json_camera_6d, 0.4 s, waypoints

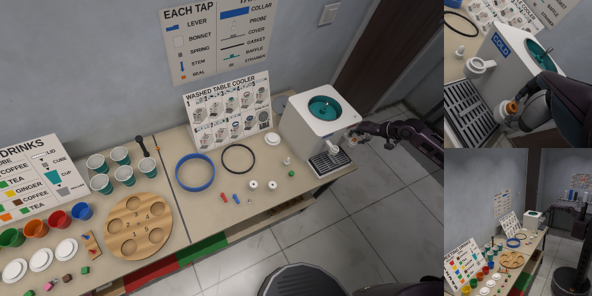R 568 -40 990, -8 47 88, -68 -67 30, 18, tips 13 18 104, 12 61 105, 6 36 62, -9 35 54, -18 33 49. Base. Camera 988, 2 -53 -85
{"arm": {"position": [0.568, -0.040, 0.990], "rotation": [-0.731, 0.571, -0.374, -0.678, -0.672, 0.298], "gripper": 0.018, "thumb": [0.013, 0.018, 0.104], "index": [0.012, 0.061, 0.105], "middle": [0.006, 0.036, 0.062], "ring": [-0.009, 0.035, 0.054], "little": [-0.018, 0.033, 0.049]}, "base": [0.000, 0.000, 0.000]}

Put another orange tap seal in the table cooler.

{"arm": {"position": [0.572, -0.048, 0.969], "rotation": [-0.766, 0.537, -0.355, -0.639, -0.701, 0.317], "gripper": 0.019, "thumb": [0.012, 0.017, 0.104], "index": [0.012, 0.062, 0.105], "middle": [0.006, 0.036, 0.063], "ring": [-0.009, 0.034, 0.055], "little": [-0.018, 0.033, 0.050]}, "base": [0.000, 0.000, 0.000]}
